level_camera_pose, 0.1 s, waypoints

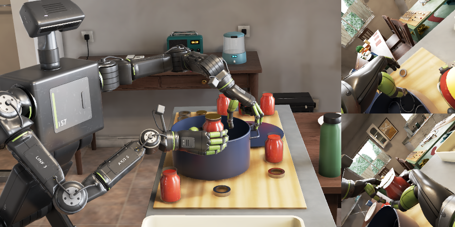R 115 610 1563, 70 9 71, 71 0 -70, 50, tips 15 13 124, 21 78 125, 4 79 125, -13 80 121, -27 83 109. L 211 622 1640, 0 100 -1, -98 0 22, 65, tips 15 -7 125, 24 -87 125, 6 -87 125, -10 -40 66, -21 -40 59. Base. Camera 1634, -2 33 94, 100 5 0
R529652641570509571571500430050t500500500i500500500m500500500r500500500l500500500 L553656660500600499402500522065t500500500i500500500m500500500r500500500l500500500 B500500500

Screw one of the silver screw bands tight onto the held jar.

R529652641570509571571500429036t501534493i500481497m500488497r501493499l500498501 L570666664500600500400500495066i500501500r500500499l500501500
